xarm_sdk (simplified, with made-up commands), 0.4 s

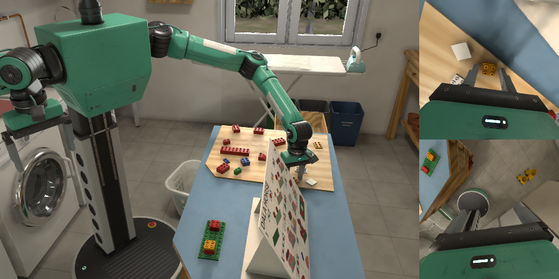R 445 -368 412, 0 0 -100, 0 -100 0, 110. L 641 422 23, -1 1 -100, -49 -87 0, 49. Base. Camera 1193 -569 840, -62 60 -50, 71 71 -2
right.set_servo_cartesian([445.2, -368.1, 412.5, -179.9, 0.1, 0.0])
right.set_gripper_position(850)
left.set_servo_cartesian([640.8, 422.4, 23.4, -179.8, 0.6, -29.1])
left.set_gripper_position(377)
base.move(0.0, 0.0, 0.0)

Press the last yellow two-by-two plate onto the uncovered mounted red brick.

right.set_servo_cartesian([444.9, -368.2, 412.6, -180.0, 0.1, 0.0])
left.set_servo_cartesian([640.5, 421.9, 21.4, -179.7, 0.5, -29.1])
base.move(0.0, 0.1, 0.0)
